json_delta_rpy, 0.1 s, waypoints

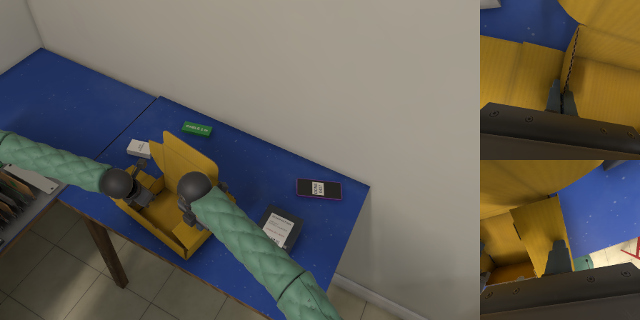R 690 -71 106, 7 0 -100, -7 -100 0, 0. L 716 162 18, 48 -3 -88, -5 -100 0, 2. Base. Camera 247 -460 1154, 53 33 -78, 57 -82 5

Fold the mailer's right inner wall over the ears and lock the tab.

{"right": {"position": {"x": 0.0, "y": -1.3, "z": -1.4}, "grip": 0.36}, "left": {"position": {"x": -0.9, "y": 0.3, "z": -10.5}, "rotation": {"roll": 0.3, "pitch": 0.6, "yaw": 0.3}, "grip": 0.00}, "base": {"forward": -0.1, "left": 0.0, "turn_left": 0.0}}
